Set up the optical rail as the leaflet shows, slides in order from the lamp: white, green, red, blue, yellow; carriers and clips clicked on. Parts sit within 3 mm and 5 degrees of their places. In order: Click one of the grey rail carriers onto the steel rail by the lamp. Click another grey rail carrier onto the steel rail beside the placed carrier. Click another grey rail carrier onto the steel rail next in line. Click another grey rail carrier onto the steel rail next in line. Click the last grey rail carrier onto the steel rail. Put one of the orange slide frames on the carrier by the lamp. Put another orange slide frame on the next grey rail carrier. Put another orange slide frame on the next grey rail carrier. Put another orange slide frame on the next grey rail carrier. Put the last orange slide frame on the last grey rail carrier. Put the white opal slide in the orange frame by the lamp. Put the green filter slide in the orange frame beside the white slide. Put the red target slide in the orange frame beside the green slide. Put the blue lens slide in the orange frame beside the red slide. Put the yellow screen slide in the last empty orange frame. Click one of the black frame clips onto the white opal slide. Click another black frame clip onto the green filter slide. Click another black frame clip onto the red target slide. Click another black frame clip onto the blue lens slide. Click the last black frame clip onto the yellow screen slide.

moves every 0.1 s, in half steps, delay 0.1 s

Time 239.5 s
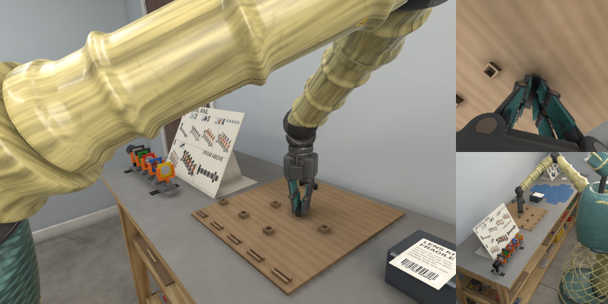C517 R545591427500600500588500452013e545473323

R441454518500506500500e488474511
R416460527500508500500e482464529
R403468532498508501500e479462544
R396474532498508501500e475462553
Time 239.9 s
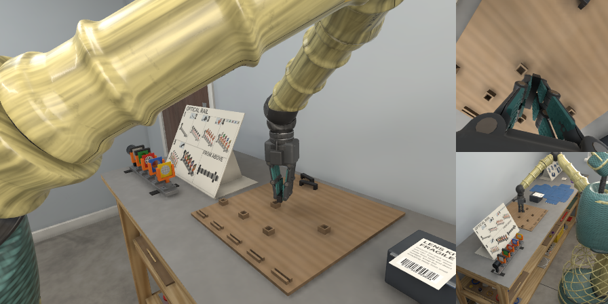C517 R528583432501600500585500448013e541466329

R394476533500508500500e473462554
R394478533501508502500e472464555
R394480533501508502500e468466562
R394480533500508500500e465468564
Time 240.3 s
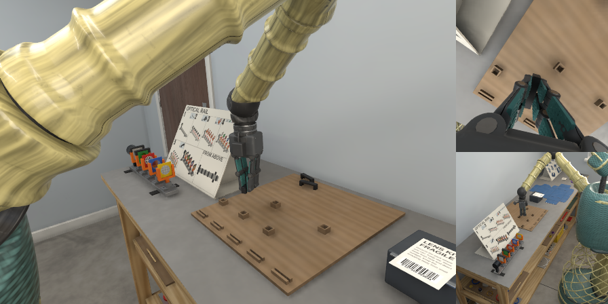C517 R505578439501600500582499442013e534457342

R395480534499508503500e461468566
R398480540501508502500e457470570
R399480546501508502500e455472574
R401480552501508502500e450476577
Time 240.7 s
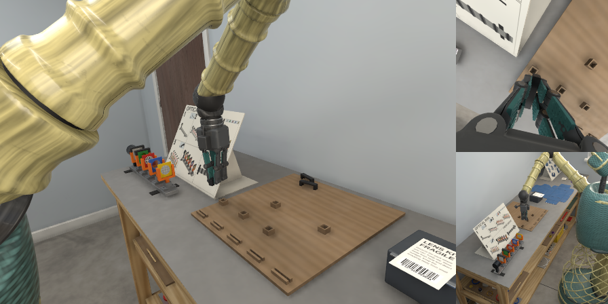C517 R482574448501600500578499437013e525450358

R405480559501508502500e449480575
R412480564500510500500e447486576
R416480571501510502500e445490577
R421480575501508502500e444494576
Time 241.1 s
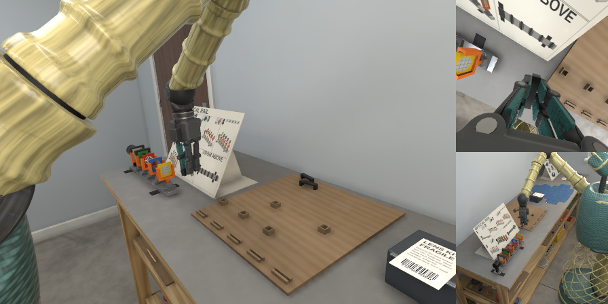C517 R462569462500600499573499432013e512446375

R423480578501508502500e443498574
R427480583500508500500e442504572
R432480587502508499500e441508570
R433482589503508501500e442510568
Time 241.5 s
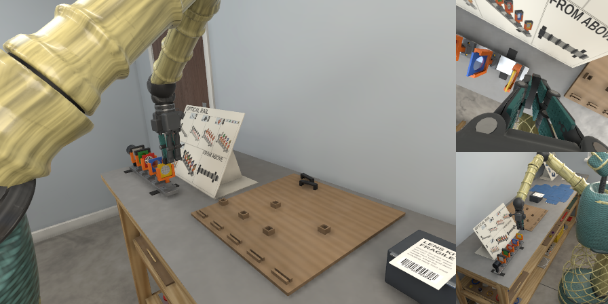C517 R446565480500600499569499427013e499446392

R435482588501508502500e439514567
R435484588503508501500e438516565
R435486588502508499500e435520564
R437490584502508499500e436524562
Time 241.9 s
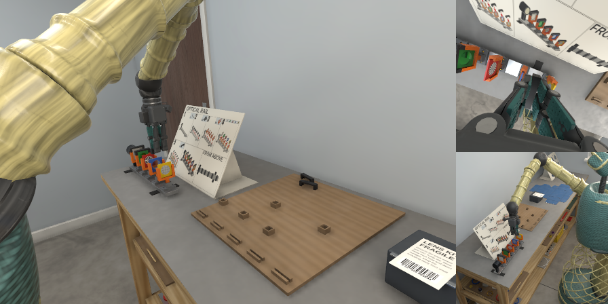C517 R431561499500600499564499423013e485450407

R442498579502508499500e439528558
R453510563503510501500
R465518548503508501500
R483518526503506501500
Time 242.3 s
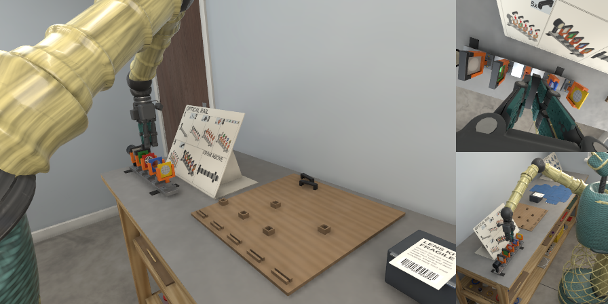C517 R420563514500600499559499419013e473456418

R494514510
R498510501500502500500
R500506500
hold
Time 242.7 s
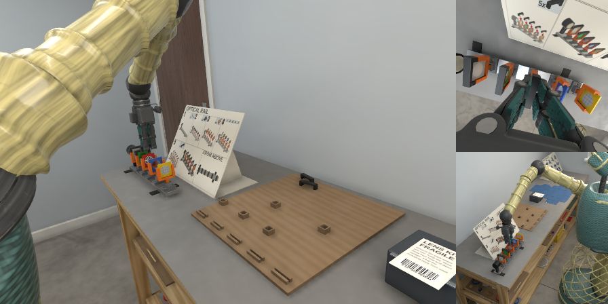C517 R419565515500600500557500418013e471458419

hold
hold
hold
hold
R501500497
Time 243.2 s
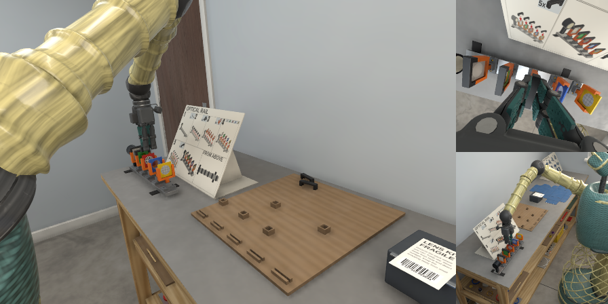C517 R419565515500600500557500418013e471458419

hold
hold
R500500500
hold
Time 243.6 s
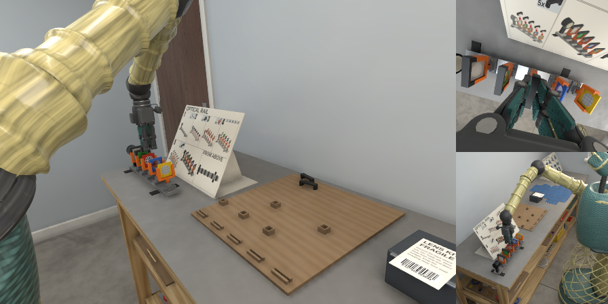C517 R419565515500600500557500418013e472457419

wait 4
R498506497498500504500
R497510495494500510500
R498512497493500511500
R500510500493500511500
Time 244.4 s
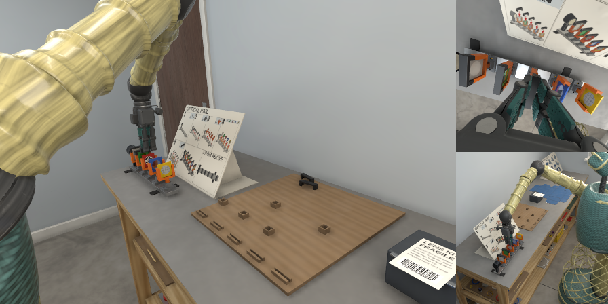C517 R419567514495600497557500418013e474461420

R498508501e517526506
R498506501e508514502
R498506497e501504502
R495502496e497496499
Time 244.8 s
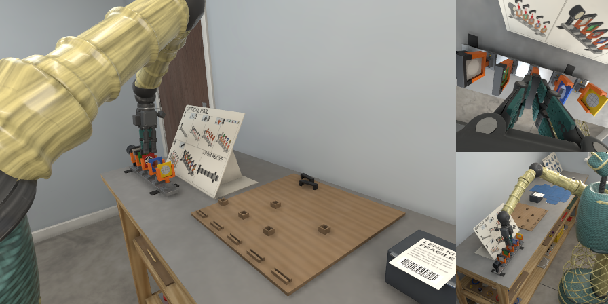C517 R419569514492599494558500418013e477464421

R495500496502500496500e490488499
R496502498507500492500e483482498
R497502499509500488500
R497502499507500489500
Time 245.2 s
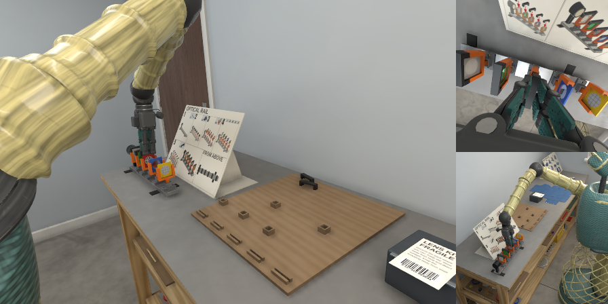C517 R418570514496600497557500418013e473460420

R497506499
R500506500501500497500
R503504501
hold
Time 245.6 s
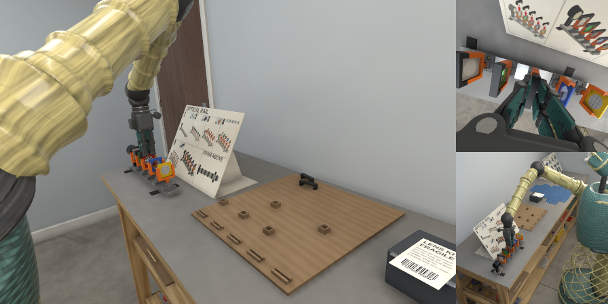C517 R418571514500600500557500418013e471459420

hold
R500504500
R500512500
R500516500
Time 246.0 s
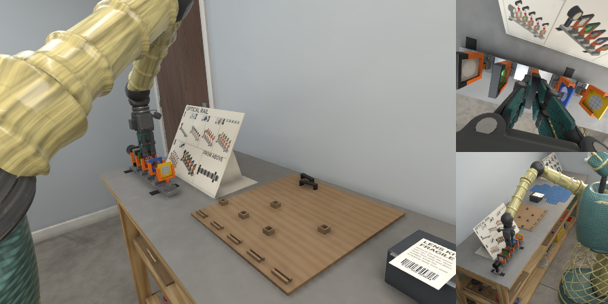C517 R418571514500600500557500418013e471460421

R499516498
R499518498
R500518500
hold
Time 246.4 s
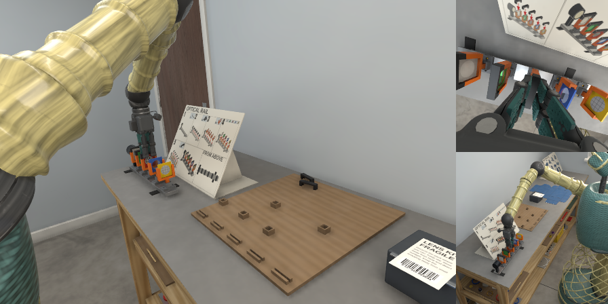C517 R418572514500600500557500418013e471460421

hold
R500508500
R500502500500500500516
R499500498
hold
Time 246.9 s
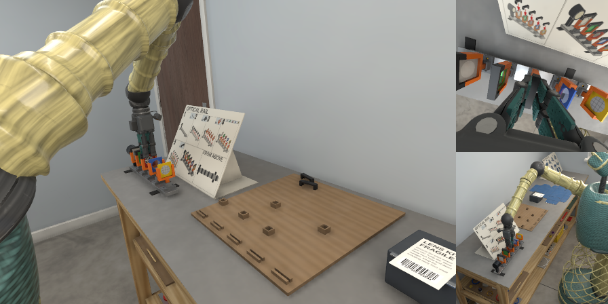C517 R418572514500600500557500418025e471459421

hold
hold
hold
R500480500e507496496
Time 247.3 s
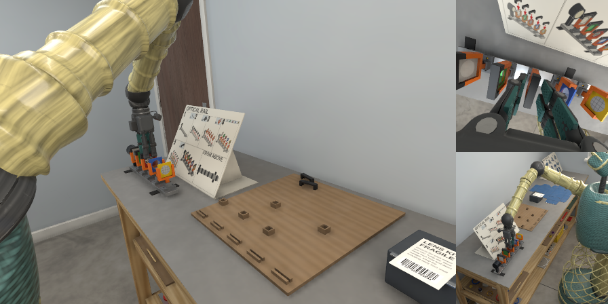C517 R418572514500600500557500418030e471459421

R503458498500498500492
R514442488500492500500
R528440473497488499500
R550450455497484499500e550470451
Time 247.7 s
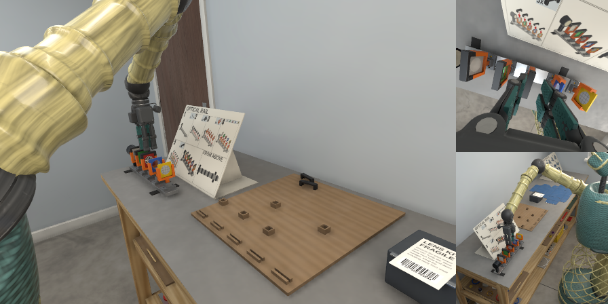C517 R421561511500600500562500421030e474453415

R571468439497480499500e571476439
R581490428499478498500e576482436
R582502426497480499500e576486436
R580512427497480499500e573494438
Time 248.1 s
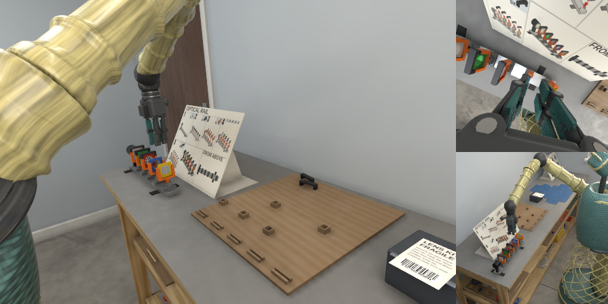C517 R438557496501600500573499432022e491449401

R581516428497478499500e572498436
R580520427497478499500e569502435
R582518426497480499500e568504434
R580518427499480498500e564508431
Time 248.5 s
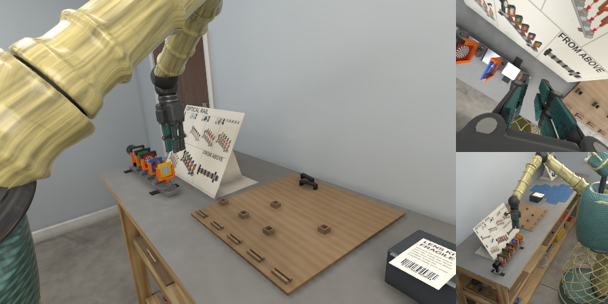C517 R456561480502600499583498444022e506449386

R581518428499478498500e562510428
R580518427496478498500e560512427
R580518427496480498500e557514426
R581520428499480498500e556516420
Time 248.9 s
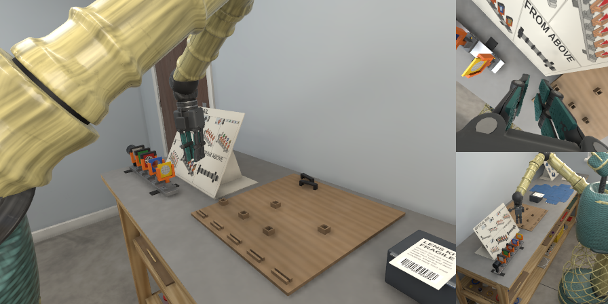C517 R474565464503600499591497459022e520452369

R582520430499480498500e553518419
R585518435499480498500e549522419
R589518442499478498500e545526421
R594520456498478497500e541532431
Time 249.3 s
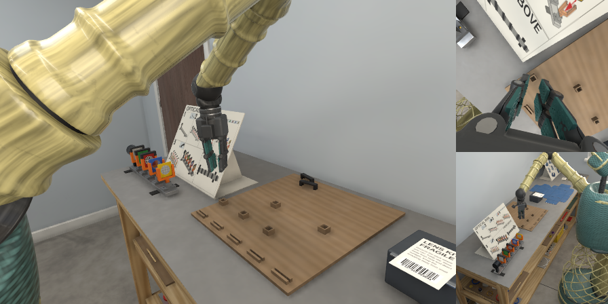C517 R493570449504600500597496474022e532457351

R602522472498480497500e537536444
R604522493499480498500e529536465
R603520515499480498500e522534483
R602518534498480497500e516534504
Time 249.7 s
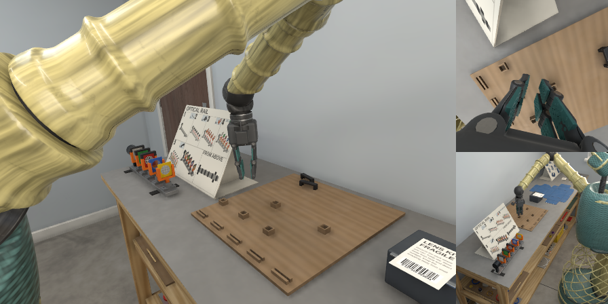C517 R516574447505600500599495490022e539465342

R598516550500478496500e509532525
R590514561501478497500e506530538
R585514569501480497500e502532547
R583514573502480496500e498532554
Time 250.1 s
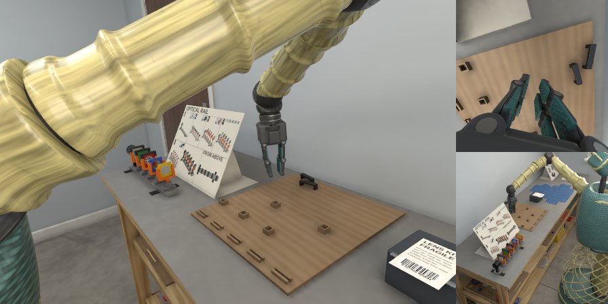C517 R537578459506600500600494506022e541473349

R583514573502480496500e498536557
R580514572502480496500e496538558
R575516568501478497500e495542556
R562516557501478497500
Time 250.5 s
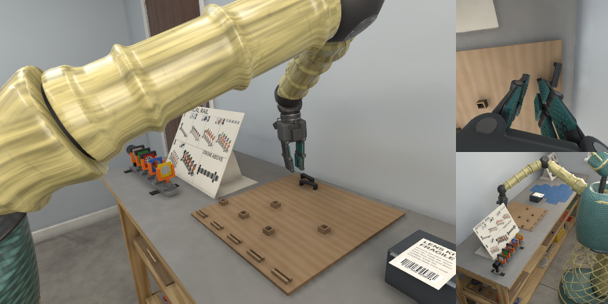C517 R555581474507600501597493522022e540481361

R549516546502480496500
R531514531502484496500
R514510520503490498500
R503506510
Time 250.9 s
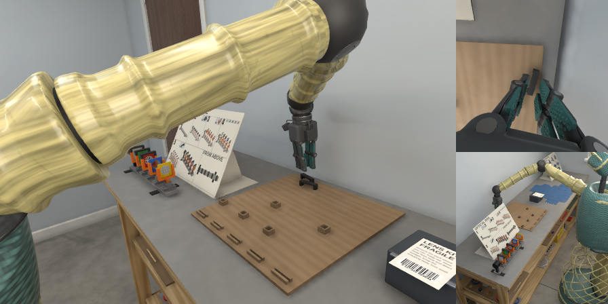C517 R563585480508600502594492534022e539487367

hold
hold
hold
hold
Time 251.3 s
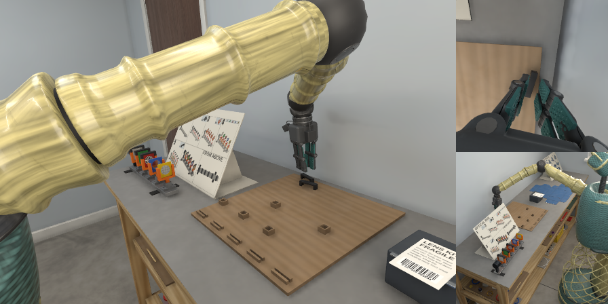C517 R563585481508600503594492534022e539487367

R499498503
R498496504
hold
hold
hold
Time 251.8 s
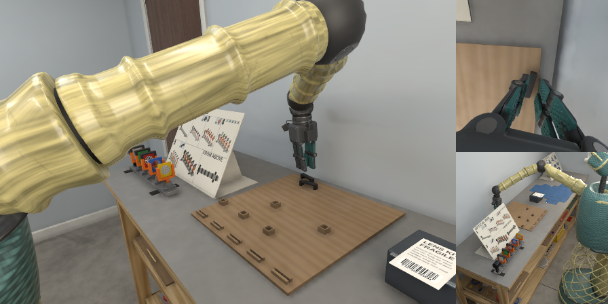C517 R563584481508600503594491534022e539487368

R500510500
R498520501
R498528501500498500500
R499532503e503520505
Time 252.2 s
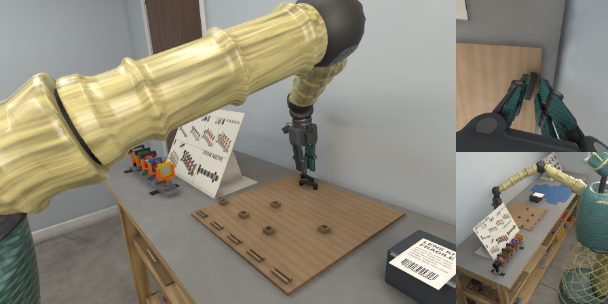C517 R563588481508600503594492534022e539488369

R498530501e505522504
R500524500
R500518500
R500514500
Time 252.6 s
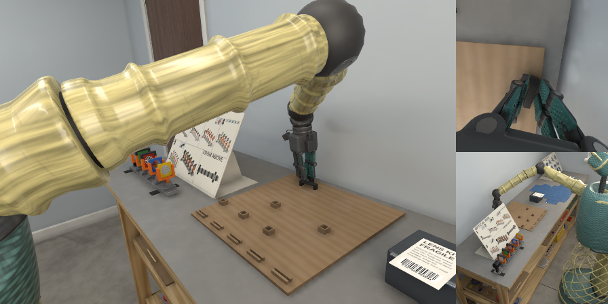C517 R563594482508600503593492535022e539492370

hold
hold
R498498501499500498478
hold
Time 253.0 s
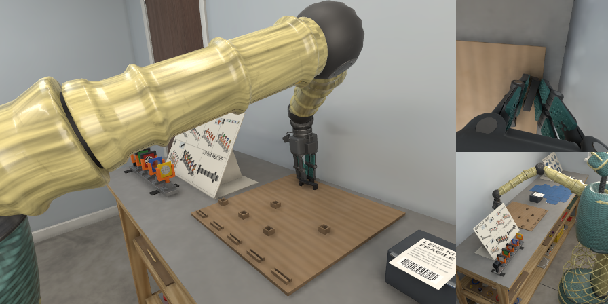C517 R563595482508600503593491535018e539492370

hold
hold
hold
hold
R499480498
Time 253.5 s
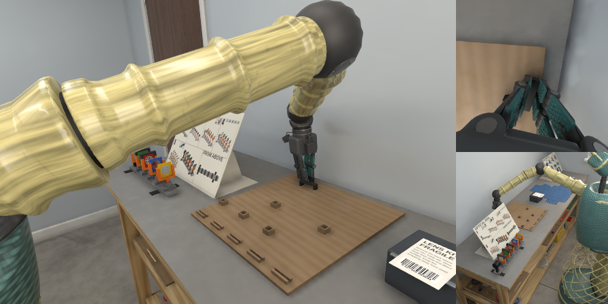C517 R563595482508600503593491535013e539492370

R496460498
R480446489501506502500
R458442475500514500500e502458467
R439448461498518501500e501452458
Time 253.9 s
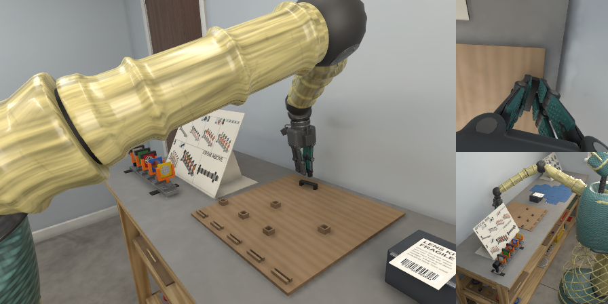C517 R559585479509600503595491530013e539485366

R423460450498520504500e501452453
R413472444498522504500e499454454
R410478443498524501500e499458457
R407484442498524501500e498462460
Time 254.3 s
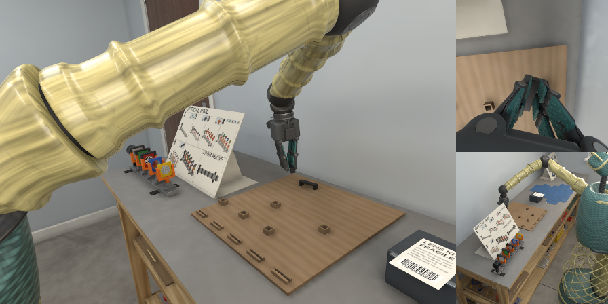C517 R541578467508600502599491514013e539474355

R406486441498522504500e496466465
R406488441498522504500e495466466
R409488441498524504500e492466470
R407488442498524504500e491468475
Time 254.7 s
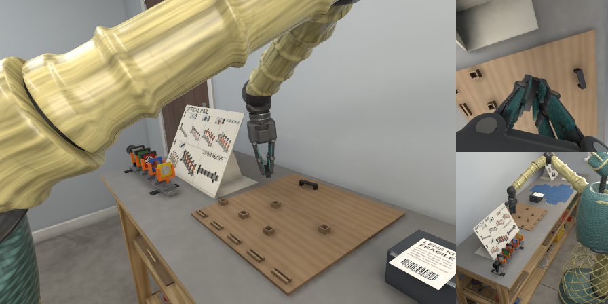C517 R521575454507600500600493496013e538466348

R404486449499522503500e488468484
R401486460499522503500e483466498
R396488472499524503500e477466513
R395486489499524503500e470468533
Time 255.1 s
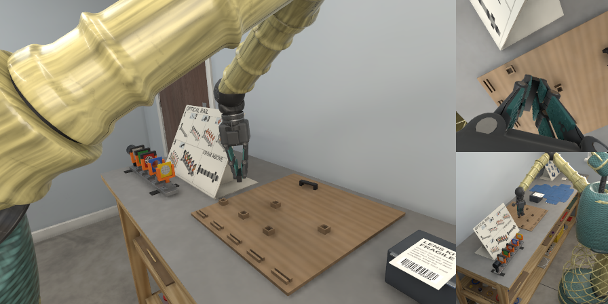C517 R499572445506600500598494479013e534458347

R394486508499522503500e464468550
R399486530499522503500e457470566
R404486545499522503500e451474576
R410486560499522503500e449480584
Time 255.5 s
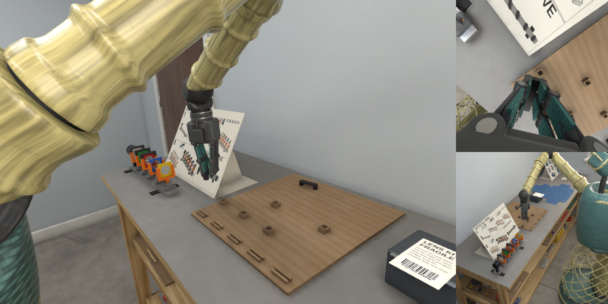C517 R477569451504600498593495463013e524451361

R419488572501522502500e447486585
R425490579502524503500e447492581
R429490582502524503500e444496580
R429488582501522502500e442498579
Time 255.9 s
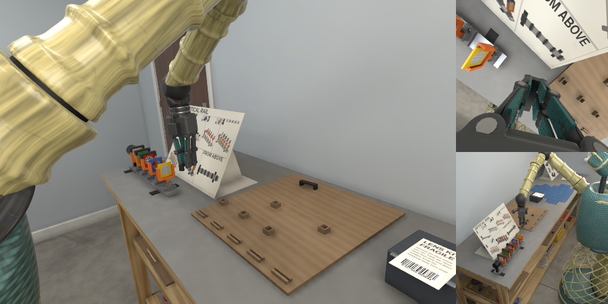C517 R460567467502600498585497447013e512449379

R429490582503522501500e440502576
R430490583503522501500e438504572
R429490582503522501500e436506569
R432492578503522501500e437508563
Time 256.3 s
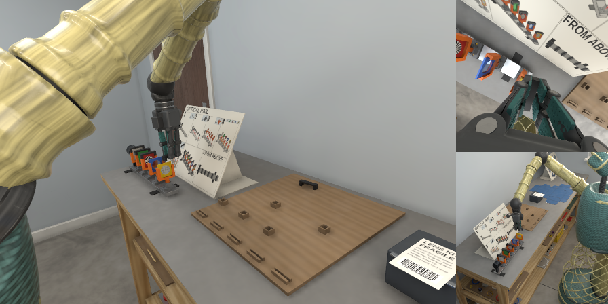C517 R444564485502600498574497433013e498450396

R438496572503522501500e440508557
R448498562504522502500e449508548
R461502545503522501500e461508536
R476506527503518501500e474506524
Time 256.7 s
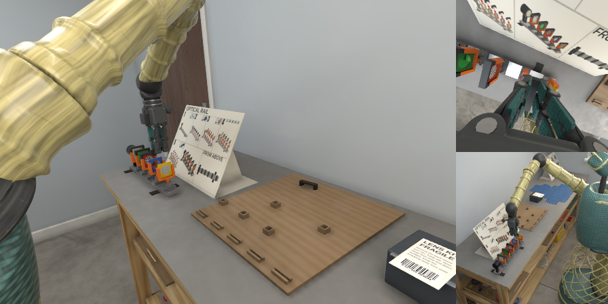C517 R433564499501600499562498422013e486452407

R488508516501510502500
R494506506501504502500
R498504501
hold
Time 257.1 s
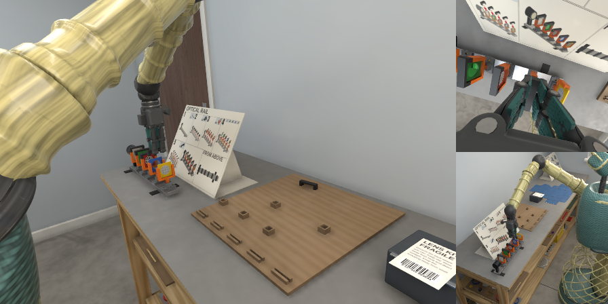C517 R431565501500600499558500419013e485452409

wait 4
R502500499
hold
hold
R497500499
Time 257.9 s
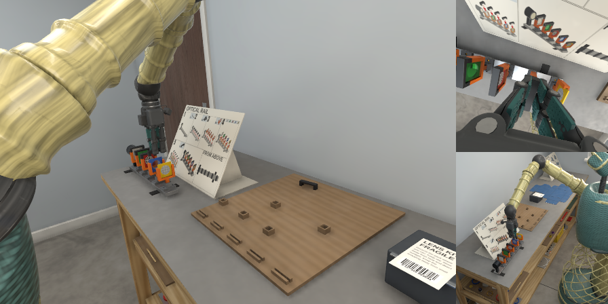C517 R432565501500600499558500419013e485452408

hold
hold
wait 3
R499504498498502504500
R498510497493502508500
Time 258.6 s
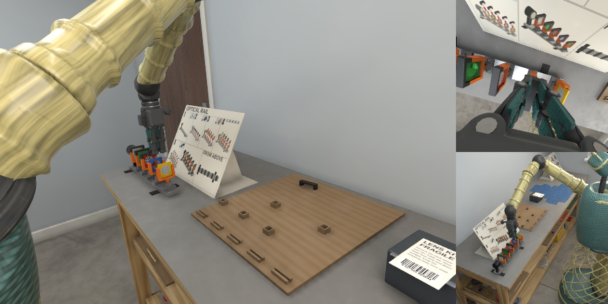C517 R431566500500600499558500419013e485453409

R499512498490500510500
R500512500492500509500
R500510500497500506500
R499508498
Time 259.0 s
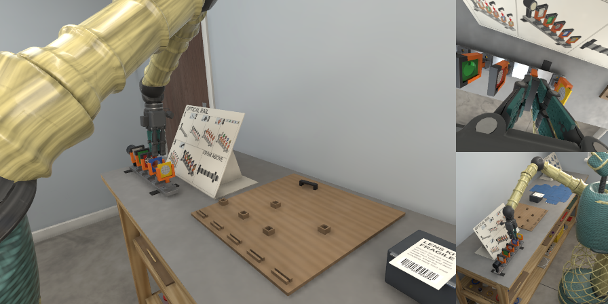C517 R431568500493600493558499418013e489458410

R496504498
R495502496
R496500498501500495500
R498500497506500490500
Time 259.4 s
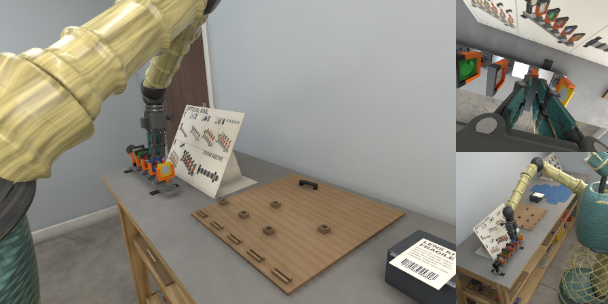C517 R431569500493600494558499418013e487457410

R496502498507500489500
R497504499507500489500
R500504500505500493500e488492500
R500506500
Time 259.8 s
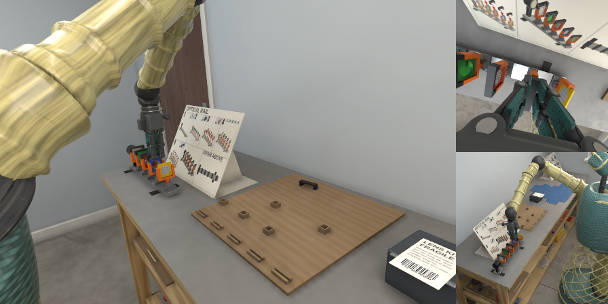C517 R430570499501600499558499418013e483453410

hold
hold
hold
R500504500
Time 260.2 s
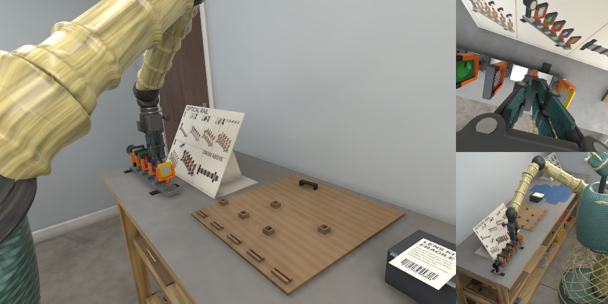C517 R430570499501600499558499418013e483454410

R502508499500500500511
R500506500
hold
hold
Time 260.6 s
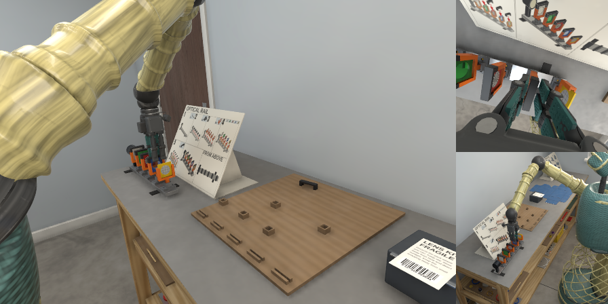C517 R430572499501600499558499418025e483454411

hold
R495500496
R489500493501500502475
hold
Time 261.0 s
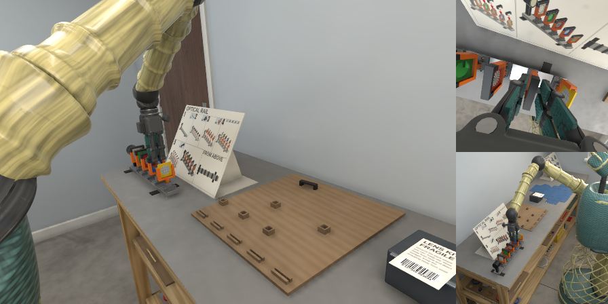C517 R429572499500600499558499418020e483454410

hold
hold
hold
hold
R499500498
